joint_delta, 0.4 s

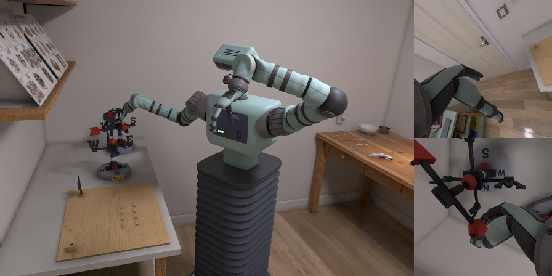R joints -33 45 68 93 69 -72 -150, 125 -833 259, 53 -85 -2, 2 4 -100, 35, tips 12 15 104, 18 62 105, 4 63 105. L joints 117 81 -69 116 130 -108 97, 422 200 501, 0 0 -100, -100 0 0, 81, tips 13 10 103, 18 -89 104, 3 -90 105. Torso joints 298. Base. Camera 1205 761 807, -74 -58 -34, -63 77 4

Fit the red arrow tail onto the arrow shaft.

R491497510488513508478485t502519496i499488498m500494498
